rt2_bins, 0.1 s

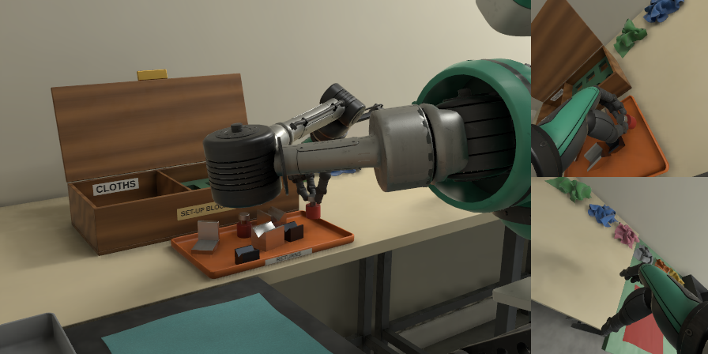R 435 -347 135, 0 0 -100, 100 0 0, 96, tips 15 -12 123, 21 106 124, 4 106 125, -13 107 122, -28 104 102. L 489 167 75, 0 0 -100, -100 -3 0, 13, tips 15 -33 124, 24 -60 125, 5 -61 125, -10 -41 57, -22 -41 52. Base. Camera -450 814 434, 84 -48 -27, -50 -87 -1

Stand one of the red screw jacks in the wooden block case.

0 128 128 128 128 128 128 0 128 128 128 128 128 128 128 128 128 128 128 128 128 128 128 128 128 141 128 128 128 254 128 126 126 128 129 128 128 129 127 128 128 128 128 128 128 128 128 128
